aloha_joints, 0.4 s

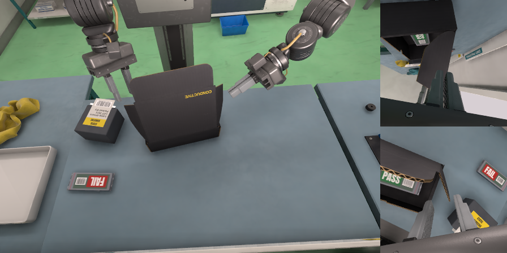R joints 135 14 -123 113 -53 10 -38, 541 -110 215, 38 6 -92, 67 -71 23, 34. L joints 95 64 -98 117 -26 14 59, 535 200 178, 32 -81 -49, 92 15 35, 4. Torso joints 685. Base. Camera 879 79 614, -48 -2 -88, 5 100 -5
[1.663, 1.120, -1.709, 2.039, -0.454, 0.250, 1.031, 0.03, 2.357, 0.240, -2.152, 1.977, -0.928, 0.173, -0.665, 0.31, 0.685, 0.000, 0.000, 0.000]

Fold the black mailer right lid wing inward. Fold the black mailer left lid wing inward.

[1.664, 1.116, -1.709, 2.049, -0.461, 0.223, 1.045, 0.06, 2.336, 0.247, -2.180, 1.911, -0.911, 0.224, -0.872, 0.31, 0.685, 0.000, 0.000, 0.000]
